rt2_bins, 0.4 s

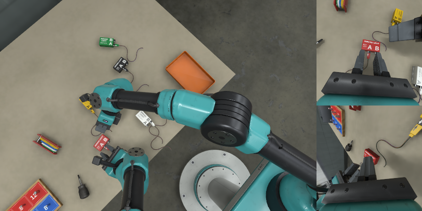R 735 151 866, -8 76 -64, 44 -55 -71, 0. L 653 198 860, 76 8 -65, 11 -99 1, 25. Camera 538 47 1715, 11 -13 -99, -75 -67 1

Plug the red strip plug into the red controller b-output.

0 124 149 116 128 128 128 255 142 128 106 128 128 128 207
